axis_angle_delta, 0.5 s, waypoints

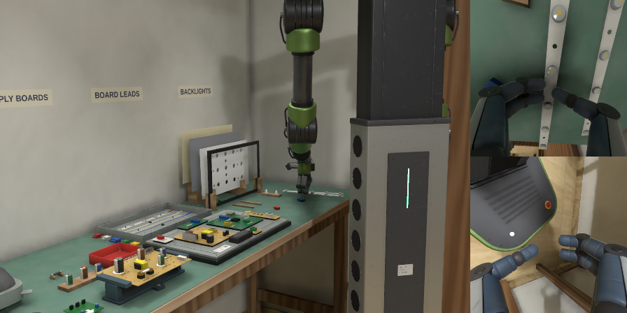R 128 -146 555, 13 66 -74, 39 65 65, 28, tips 0 -23 129, 12 22 131, -12 22 131. L 561 60 796, 4 -3 -100, 80 -59 5, 8, tips 0 13 129, 12 -13 131, -12 -13 131. Base. Camera -1396 683 1267, 98 -16 -15, -16 -99 -2

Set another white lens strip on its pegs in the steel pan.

right position: 0.0 0.0 0.0; gripper: 2.8; thumb: 0.0 0.0 0.0; index: 0.0 0.0 0.0; middle: 0.0 0.0 0.0
left position: -9.6 13.8 5.4; rotation: 0.85 0.53 -0.02 13.9; gripper: 0.0; thumb: 0.0 -0.7 -0.4; index: 0.0 0.4 -0.3; middle: 0.0 0.4 -0.3
base: 0.0 0.0 0.0
